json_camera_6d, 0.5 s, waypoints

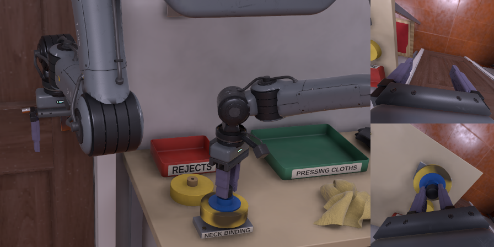R 96 150 1387, -4 91 42, -57 32 -76, 30. L -272 42 1318, -5 91 42, -96 7 -27, 94. Base. Camera 819, 5 -91 -42
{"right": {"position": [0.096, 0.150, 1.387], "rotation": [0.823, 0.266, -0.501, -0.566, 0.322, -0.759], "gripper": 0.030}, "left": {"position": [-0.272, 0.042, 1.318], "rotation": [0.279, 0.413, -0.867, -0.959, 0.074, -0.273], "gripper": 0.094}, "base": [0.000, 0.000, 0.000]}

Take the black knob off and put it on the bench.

{"right": {"position": [0.093, 0.149, 1.388], "rotation": [0.897, -0.143, 0.418, 0.439, 0.394, -0.808], "gripper": 0.000}, "left": {"position": [-0.272, 0.041, 1.318], "rotation": [0.279, 0.414, -0.867, -0.959, 0.074, -0.273], "gripper": 0.094}, "base": [0.000, 0.000, 0.000]}
